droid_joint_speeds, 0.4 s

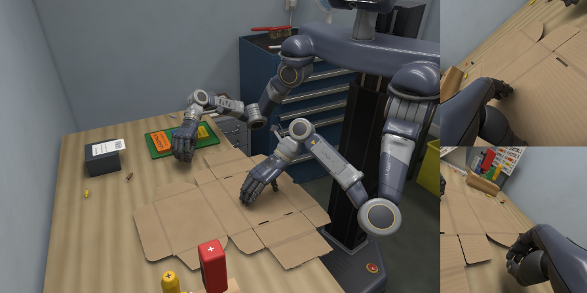R joints 70 38 -53 95 78 -72 -39, 518 -266 848, 27 34 -90, 74 52 42, 0, tips 15 43 121, 21 55 124, 4 57 124, -12 60 122, -27 62 109. L joints 19 48 -80 117 12 -99 64, 415 -4 816, 9 -1 -100, -98 16 -9, 96, tips 15 13 123, 21 -106 124, 4 -106 125, -13 -107 122, -28 -104 102. Torso joints 462. Base. Camera 902 572 1480, -44 -72 -54, -83 55 -6

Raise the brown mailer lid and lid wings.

[-0.28, 0.11, 0.26, -0.72, 0.77, -0.07, -1.04, 0.90, 0.000, 0.000, 0.000, 0.000, 0.003, 0.001, 0.000, 0.000, 0.000, 0.000, 0.000, 0.000, 0.000, 0.000, 0.000, 0.27, -0.11, -0.72, 0.26, -0.95, 0.19, 0.34, 0.00, 0.000, 0.000, 0.000, 0.000, 0.000, 0.000, 0.000, 0.000, 0.000, 0.000, 0.000, 0.000, 0.000, 0.000, 0.000, 0.000, 0.000, 0.000, 0.000]
